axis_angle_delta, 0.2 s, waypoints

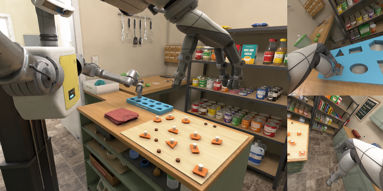R 532 -415 436, 0 0 -100, 100 0 0, 104, tips 9 -10 133, 25 112 135, 7 113 135, -11 113 131. L 477 646 88, 2 3 -100, -44 -90 -4, 6, tips 16 -35 134, 17 -66 135, 7 -47 75, -11 -45 66. Base. Camera 363 -772 515, 10 95 -28, 99 -10 0

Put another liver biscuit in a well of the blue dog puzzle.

right position: 0.0 0.0 0.0
left position: -0.8 1.5 -1.6; rotation: 0.17 -0.12 0.98 1.1; gripper: 0.0; thumb: 0.0 -0.3 -0.1; index: 0.0 0.4 -0.1; middle: 0.0 0.0 0.0; ring: 0.0 0.0 0.0
base: 0.0 0.0 0.0
